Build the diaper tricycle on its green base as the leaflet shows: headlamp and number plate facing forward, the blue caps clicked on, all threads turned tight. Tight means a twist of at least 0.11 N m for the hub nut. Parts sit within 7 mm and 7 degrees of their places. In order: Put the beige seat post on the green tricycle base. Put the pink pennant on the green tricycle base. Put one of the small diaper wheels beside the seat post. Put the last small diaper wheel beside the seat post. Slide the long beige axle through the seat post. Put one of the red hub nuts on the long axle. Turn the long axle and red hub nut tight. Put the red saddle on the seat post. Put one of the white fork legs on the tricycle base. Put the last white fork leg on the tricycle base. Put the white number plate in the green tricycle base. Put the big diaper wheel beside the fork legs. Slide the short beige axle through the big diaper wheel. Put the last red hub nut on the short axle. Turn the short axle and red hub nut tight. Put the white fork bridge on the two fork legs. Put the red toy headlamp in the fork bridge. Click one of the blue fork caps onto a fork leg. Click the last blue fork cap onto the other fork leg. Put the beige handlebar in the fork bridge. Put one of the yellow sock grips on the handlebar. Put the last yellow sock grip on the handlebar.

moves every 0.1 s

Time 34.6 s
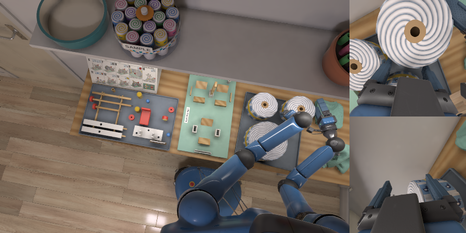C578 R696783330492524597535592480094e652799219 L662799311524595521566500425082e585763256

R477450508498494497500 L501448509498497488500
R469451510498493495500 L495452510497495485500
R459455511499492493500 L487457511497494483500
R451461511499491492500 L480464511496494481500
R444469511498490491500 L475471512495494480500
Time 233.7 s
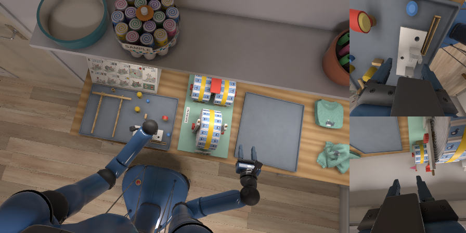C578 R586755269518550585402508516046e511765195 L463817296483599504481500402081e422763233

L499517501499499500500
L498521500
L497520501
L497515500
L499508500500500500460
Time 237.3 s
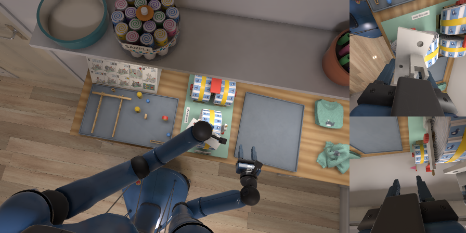C578 R587755269518550585402508516046e511765195 L540759286517598508552484584065e467736247

L527476517485471499500
L517485521489477499500
L507496521494485500500
L501504514497492500500
L499507506
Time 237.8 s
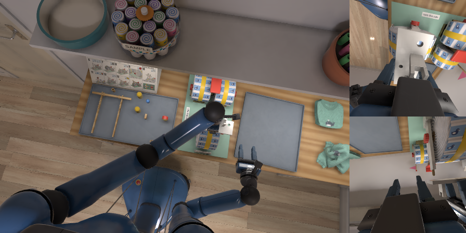C578 R586755270518550585402508516046e511765195 L549753295516599496518501598065e474720257

L499506501
hold
hold
hold
hold
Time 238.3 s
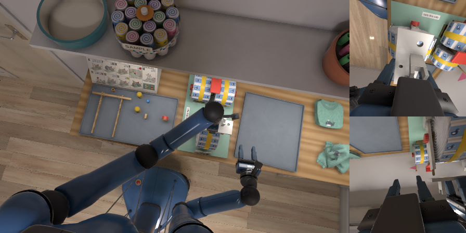C578 R586755269518550585402508516046e511765195 L549755296517599496518501598065e474721257

L498501499501499500500
L498503498
L498504498
L499505499
L500509499
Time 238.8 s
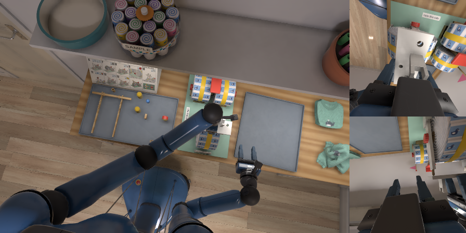C578 R586755269518550585402508516046e511765195 L548757295517599497517500599065e473723256

L500512500
L500512500
L499510500
L499507500
L500503500
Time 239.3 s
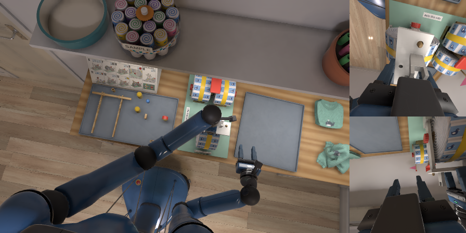C578 R586755269518550585402508516046e511765195 L548763295517599497517500599065e472724256

L500501500
hold
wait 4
L499499499
hold
L500499499
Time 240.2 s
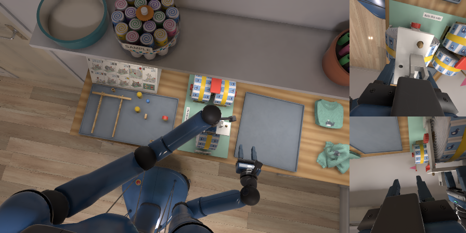C578 R586755269518550585402508516046e511765195 L548763295517599497517500599065e472725256

hold
hold
L500500500500500499517
hold
hold
L499499499
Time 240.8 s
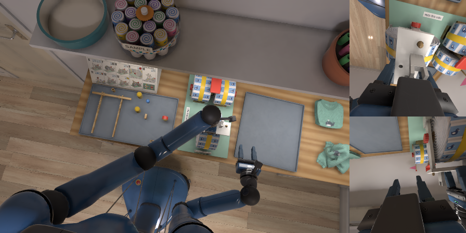C578 R586755269518550585402508516046e511765195 L548763295518598497517500599065e472725256

hold
hold
L500499500
L499495500
L498490500
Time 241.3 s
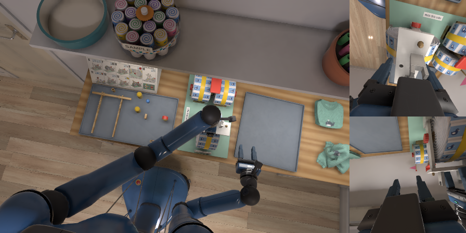C578 R586755269518550585402508516046e511765195 L548762295518598497517500599082e472725256

L497484501
L497478501
L499470504
L500463509500501499460
L497461521500503495460
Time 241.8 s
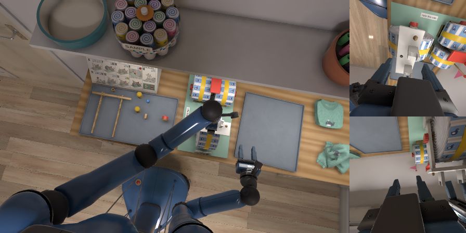C578 R586755269518550585402508516046e511765195 L547748297518598498517499598082e474720258

L490467530501504490460
L474490530501505488500
L458515525500505487500
L450530519500504489466
L449535514500503491500
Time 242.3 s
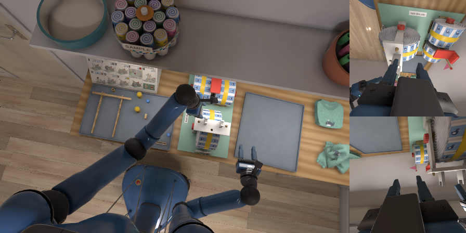C578 R586755270518550585402508516046e511765195 L531747311538592496525494597043e458732265

L451537511500502495500
L452539510499501498500
L453541510499499502500
L455544511499498505500
L458548510499497508500
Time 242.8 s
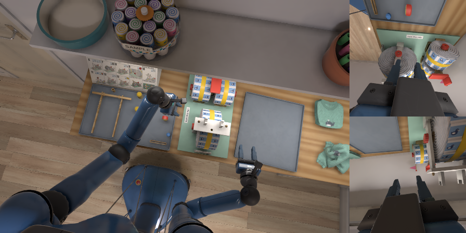C578 R586755269518550585402508516046e511765195 L505769317540592495525494597038e439747260

L461552508499496509500
L467555505499495509500
L473557502499496508500
L480553499500498505500
L487546497500499503500
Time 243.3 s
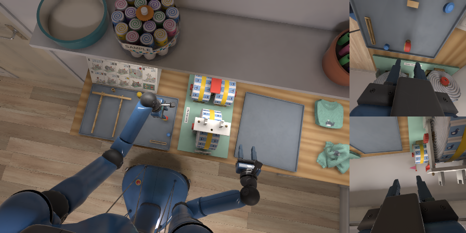C578 R586755269518550585402508516046e511765195 L488799319527596495519499598038e431754254

L493535497
L497523498
L500511499
L500503499500499500500
hold
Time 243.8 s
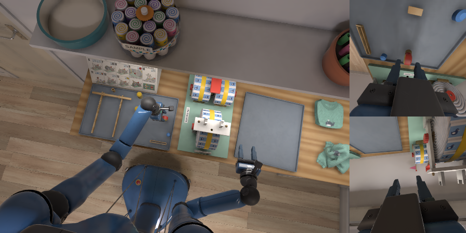C578 R586755269518550585402508516046e511765195 L486810318526596495518500598038e429755252

hold
hold
L502507499
L505515499
L506520499500500501500
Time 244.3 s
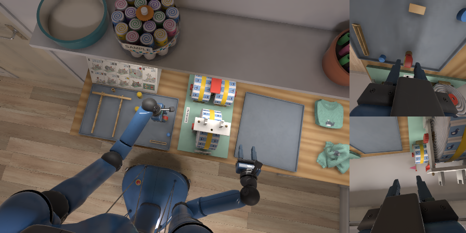C578 R586755269518550585402508516046e511765195 L487814318526597495518500598038e430755252

L505519499
L504514499
L502507500500500500462
hold
L500500500
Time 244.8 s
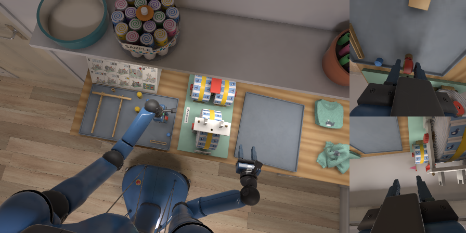C578 R586755269518550585402508516046e511765195 L489820317525597495518500598038e431754253

hold
hold
hold
hold
L499496500
L499492500
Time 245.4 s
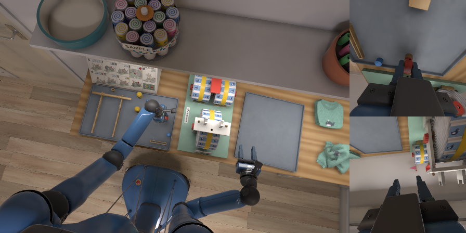C578 R586755269518550585402508516046e511765195 L489819317525597495518500598023e431754253

L500487500
L500483499
L502476500
L506470501
L515461503501500499500
